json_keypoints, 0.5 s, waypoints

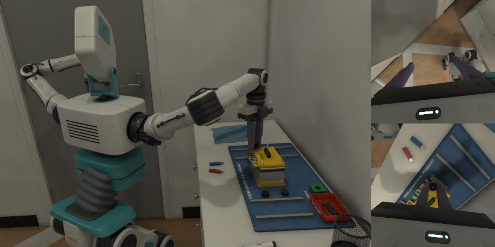R 261 -547 116, 0 0 -100, 89 -45 0, 24. L 334 338 157, 0 0 -100, 0 -100 0, 128. Base. Camera -716 -867 610, 79 50 -37, 52 -85 -6
{"right": {"points": [261.2, -546.1, 235.7, 241.5, -536.6, 115.7, 280.7, -556.4, 115.7]}, "left": {"points": [334.2, 337.6, 277.4, 334.3, 263.7, 157.4, 334.1, 411.7, 157.5]}, "base": [0.0, 0.0, 0.000]}

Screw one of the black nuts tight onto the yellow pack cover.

{"right": {"points": [261.2, -546.8, 235.6, 262.4, -527.9, 115.6, 259.6, -565.7, 115.6]}, "left": {"points": [334.0, 337.9, 277.5, 334.2, 264.0, 157.4, 334.0, 412.0, 157.5]}, "base": [-0.2, 0.0, 0.000]}
